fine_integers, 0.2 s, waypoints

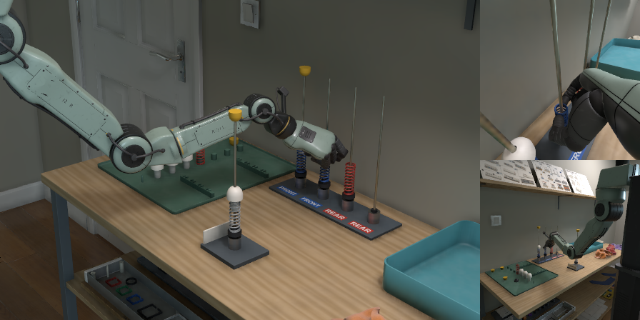R 878 -129 125, 54 30 -79, 50 -87 1, 10, tips 22 35 128, 23 76 131, 8 53 77, -13 51 68. Base. Camera -289 -1628 947, 47 79 -40, 86 -51 1
87847,-12902,12470,-27296,-7388,-9459,1050,2217,3500,12835,2347,7597,13055,820,5322,7664,-1341,5092,6808,0,0,0

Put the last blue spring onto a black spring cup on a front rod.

87757,-12913,11956,-27298,-7385,-9473,0,2252,4031,12623,2461,6770,12700,821,5274,7691,-1338,5055,6843,1,-2,-2
